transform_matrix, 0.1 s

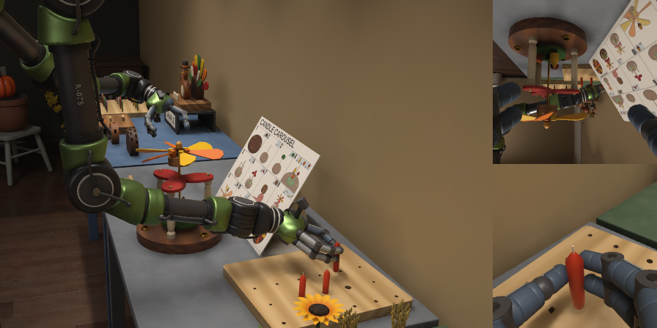R 531 -538 94, 32 -88 -34, -94 -34 -2, 8, tips 0 -12 145, 12 12 147, -12 13 147. L 661 166 221, -34 -79 -51, 90 -43 9, 90, tips 0 54 145, 12 -53 146, -12 -53 146. Base. Camera -493 -1123 685, 73 61 -32, 65 -76 3
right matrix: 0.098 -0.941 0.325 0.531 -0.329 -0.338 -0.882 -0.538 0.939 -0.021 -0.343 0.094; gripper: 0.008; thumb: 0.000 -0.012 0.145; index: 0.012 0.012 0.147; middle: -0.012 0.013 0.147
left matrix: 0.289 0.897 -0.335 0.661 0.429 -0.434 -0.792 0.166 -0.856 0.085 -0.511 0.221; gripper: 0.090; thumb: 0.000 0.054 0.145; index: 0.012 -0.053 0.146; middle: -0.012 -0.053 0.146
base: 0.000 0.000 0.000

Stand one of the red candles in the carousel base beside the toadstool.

right matrix: 0.154 -0.854 0.497 0.532 -0.305 -0.519 -0.799 -0.511 0.940 -0.028 -0.340 0.098; gripper: 0.000; thumb: 0.000 0.001 0.140; index: 0.012 0.002 0.143; middle: -0.012 0.001 0.142
left matrix: 0.290 0.897 -0.335 0.661 0.430 -0.434 -0.792 0.166 -0.855 0.085 -0.511 0.221; thumb: 0.000 0.055 0.145
